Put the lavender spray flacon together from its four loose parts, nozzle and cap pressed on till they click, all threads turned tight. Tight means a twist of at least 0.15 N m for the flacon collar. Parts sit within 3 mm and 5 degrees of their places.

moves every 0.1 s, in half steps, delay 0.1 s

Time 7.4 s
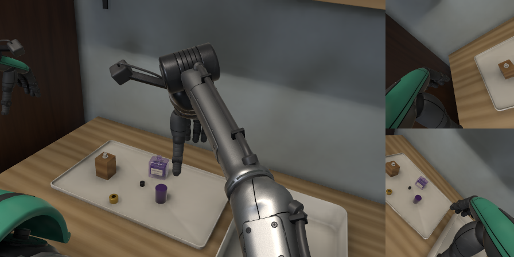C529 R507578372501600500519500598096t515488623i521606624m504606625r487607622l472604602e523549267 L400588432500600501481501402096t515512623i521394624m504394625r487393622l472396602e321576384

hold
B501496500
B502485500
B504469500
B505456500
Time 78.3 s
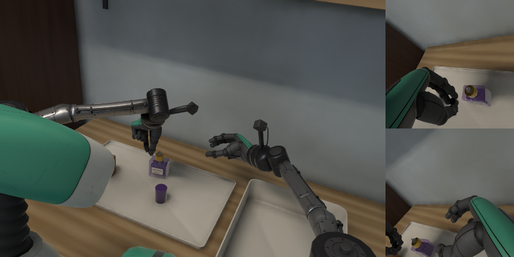C529 R528622446411541519521500598050t515515624i523579626m507579626r490540566l478539560e570601329 L483626447500600500537500407005t514464624i524443626m506445625r490460559l479460553e412587395

L523508529l500499499
L513516518502502499500r500499499l500499499
L506510508
hold
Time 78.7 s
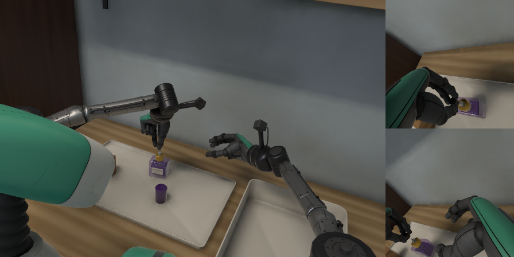C529 R528622447411541519521500598050t515515624i523579626m507579626r490540566l478539560e570601329 L488626453499600499535500406005t514464624i525443626m506445625r490459557l479459552e420589392

Lr499499499
hold
L499500498502500499500
L498506496504500494500
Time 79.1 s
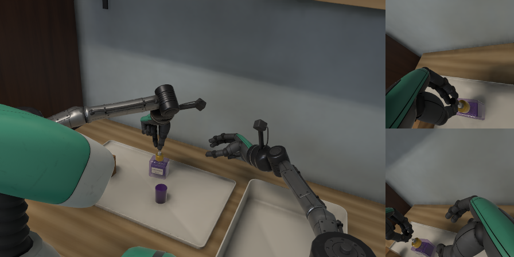C529 R528622446411541519521500598050t515515624i523579626m507579626r490540566l478539560e570601329 L488627453500600500535500406005t514464624i525443626m506445625r490458556l478459551e420589392

L499510494507500490500
L498510496
L499506498
L499506498
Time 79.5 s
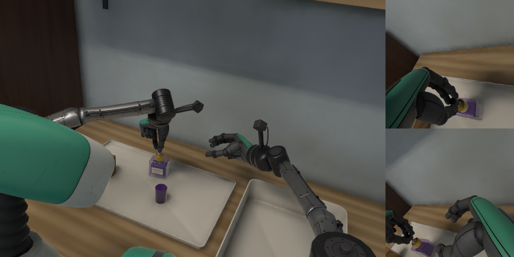C529 R528622447411541519521500598050t515515624i523579626m507579626r490540566l478539560e570601329 L488628453504600503535502406005t514464624i525443626m506445625r490458556l478459551e416590394

L500510500
L500508500
L500506500500500500500
Lt504483494i496511495r500499499
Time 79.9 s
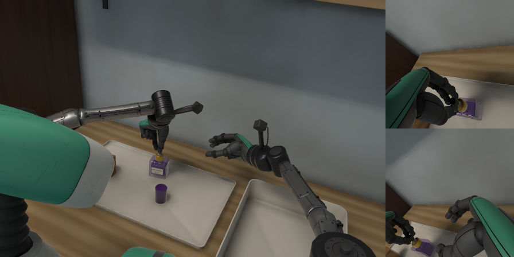C529 R528622446411541519521500598050t515515624i523579626m507579626r490540566l478539560e570601329 L488629453504600503535502406004t514464624i525443626m506446625r490458556l478459551e416590394

hold
hold
L500510500e502494499
L500516500e500498500
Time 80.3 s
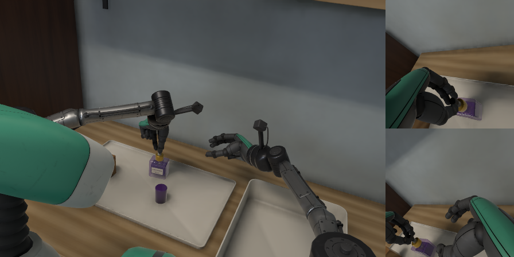C529 R528622446411541519521500598050t515515624i523579626m507579626r490540566l478539560e570601329 L488629453504600504535502406005t516464624i524442626m506446624r490457556l478459551e416590394

L500520500
L500522500t501483494i498512496m499504498
L500522500
L500514500
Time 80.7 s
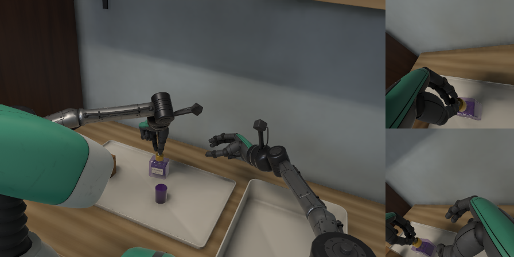C529 R528622446411541519521499598050t515515624i523579626m507579626r490540566l478539560e570601329 L488630453504600504535502406005t516464624i524442626m506447624r490457556l478459551e415590394

L500510500
L500504500
L500500500
L498496501
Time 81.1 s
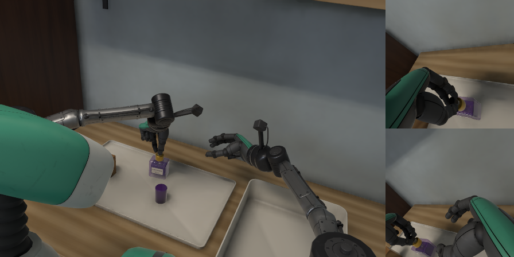C529 R528622446411541519521500598050t515515624i523579626m507579626r490540566l478539560e570601329 L488630452504600504535502406004t515463624i524442626m505447624r490457556l478459551e415590394

L498496501
hold
hold
L500498500
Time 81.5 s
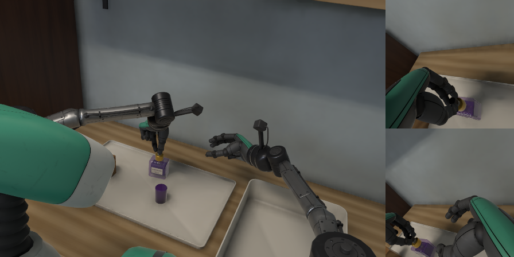C529 R528622446411541519521500598050t515515624i523579626m507579626r490540566l478539560e570601329 L488630453504600503535502406004t515463624i524442626m505447624r490457556l478459551e416590394

hold
Lt500492498i498507498m500502500
L500498500500502500500t501500500i500501500m500501500
L500500500t500501500i500499500m500499500
L500500500500504500500t500501499i500498499m500498499
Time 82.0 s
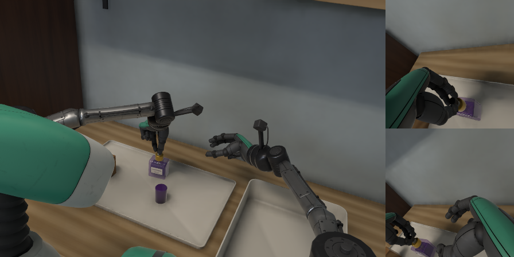C529 R528622446411541519521500598050t515515624i523579626m507579626r490540566l478539560e570601329 L488630453504600503534502406006t515465624i525441626m505446625r490457556l478459551e415590394

L499490498t500501499i500498499m500497499
L500470496500504500500t500502500i500497500m500497500
L503460483t500509500i500492500m500489501r500500503l500500502
L506468466499502503500t500508500i499493500r500501503l500501503
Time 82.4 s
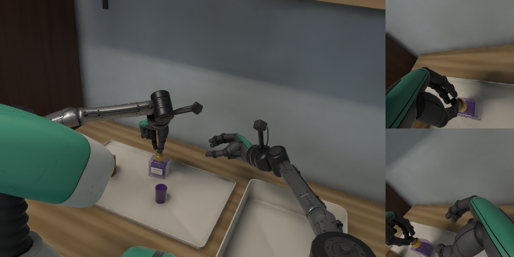C529 R528622447411541519521500598050t515515624i523579626m507579626r490540566l478539560e570601329 L488626452504600503532502405011t515467624i525438626m505443624r490457556l478459551e415588394

L509486445499504503500t500505501i499496500m501493501r500502507l501502506
L512502430497504504500t500506501i499494500m501492501r500501504l501502505
L512516422497504504500t500510500i500490500m501489500r500501503l500500503e492496502
L514528421497504504500t500511500i500489500m500488500r500500502l500500502e494500501
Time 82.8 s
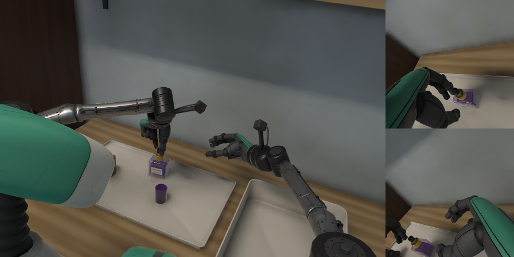C529 R528622446411541519521500598050t515515624i523579626m507579626r490540566l478539560e570601329 L490625441502600502530501405029t515475625i524431626m506431626r490459562l479461557e413587394

L513538425497506504500r500500502l500500502e499508503
L510546438t500504500r500500502e502514504
L507546453496504502500r500500502
L503540470496502502500
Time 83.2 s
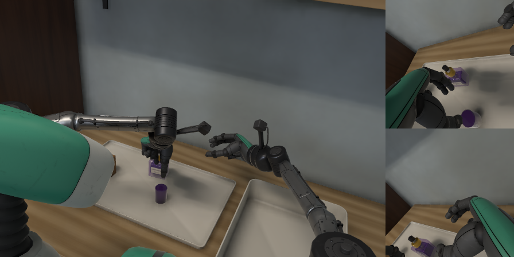C529 R528622446411541519521500598050t515515624i523579626m507579626r490540566l478539560e570601329 L492631428501600501527501404048t515485625i524421626m506421625r490459564l478461559e413588395

L503530483r500500502
hold
hold
hold
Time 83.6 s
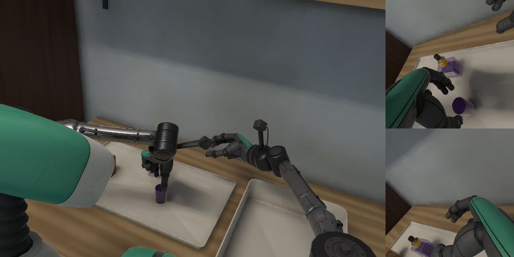C529 R528622447411541519521500598050t515515624i523579626m507579626r490540566l478539560e570601329 L493638424500600500526500403049t515485624i524421626m506421625r490459566l478461559e414590395

L497512499
L497526499
L497536499
L497536499t500497500i500504500m500503500
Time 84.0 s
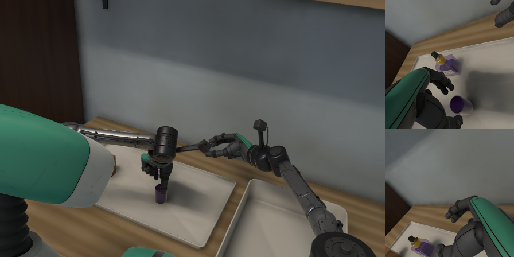C529 R528622446411541519521500598050t515515624i523579626m507579626r490540566l478539560e570601329 L493642424500600500526500403049t515485624i524421626m506421625r490459566l478461559e413593396

L497530499t500491500i500509500m500508500
L498524501t500488500i500513500m500512500
L500514500t500498500i500502500m500502500
Lt501493499i500504499m500503499r500500499
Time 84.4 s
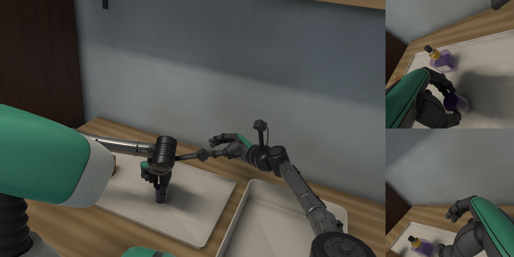C529 R528622446411541519521500598050t515515624i523579626m507579626r490540566l478539560e570601329 L493647424500600500526500403031t515477625i524431626m506431625r490459566l478461559e413595396

Lt502485496i499507497m500506497r500500497l501500498
L500500500t502476493i499513496m500512496
Li498513497r500500497l501500497
Lm500508498r500500497
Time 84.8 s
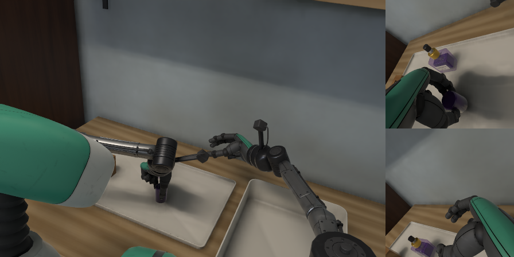C529 R528622447411541519521500598050t515515624i523579626m507579626r490540566l478539560e570601329 L493647424500600500526500403027t515473624i524431625m506433624r490460563l479461557e413595396

Li498513497l500500498
L500488500t502487497i499510498m500505499r500500497l500500498
L500468500r500500497l500499498e498478496
L500446504l500499498
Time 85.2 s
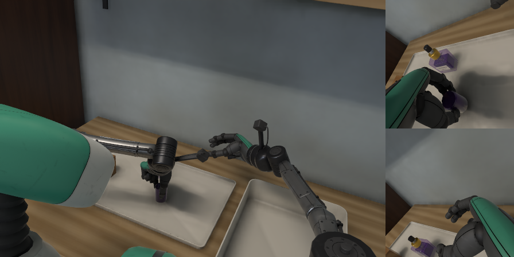C529 R528622447411541519521500598050t515515624i523579626m507579626r490540566l478539560e570601329 L493646424500600500526500403027t515474624i524431625m506432625r490460561l479460555e413595396

L499432512r500499497l500499498
L497430521
L494434529r500499498l500499498
L493442541
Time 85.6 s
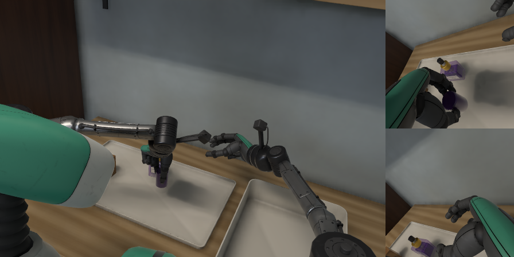C529 R528622446411541519521500598050t515515624i523579626m507579626r490540566l478539560e570601329 L492633427500600500526500403027t515474624i524431626m506433625r490459558l478459552e413589395

L493446550
L490452560r499499499
L490456569e509484491
L488466574e511488490
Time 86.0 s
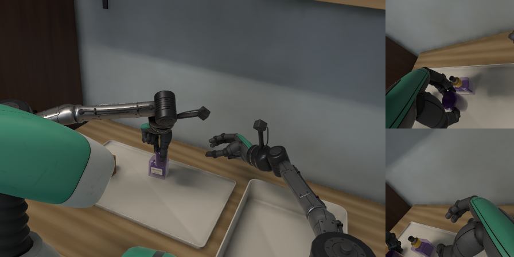C529 R528622446411541519521500598050t515515624i523579626m507579626r490540566l478539560e570601329 L490622439500600499526499403027t515474624i524431626m506433625r490458556l478458551e414585393

L489476571t502484496i498510497m500506498r500499499
L490490560t502482495i498511497m500507498
L494504543t502480494i498513497m499508497
L495506527
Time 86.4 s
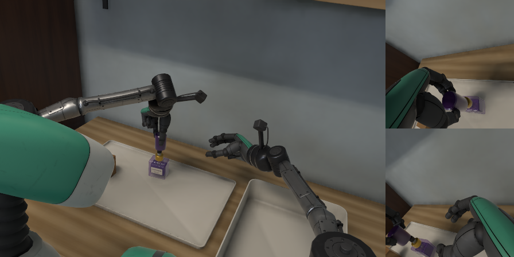C529 R528622446411541519521500598050t515515624i523579626m507579626r490540566l478539560e570601329 L489619452500600499526499403027t515474624i524431625m506433624r490457556l478458551e418585392

L497504512
hold
hold
hold
L499506498502500499500
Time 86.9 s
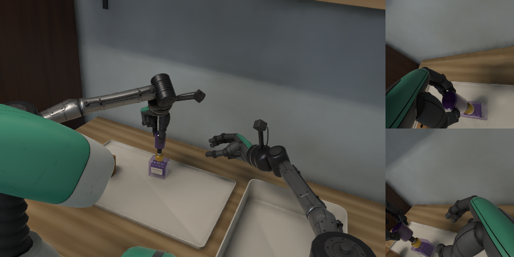C529 R528622446411541519521500598050t515515624i523579626m507579626r490540566l478539560e570601329 L488620453500600500526500403027t515474624i524432626m505433624r490457556l478458551e418586392

L499514494504500498500
L499520494505500496500
L498524496t502481495i499512497m500506498
L499524498
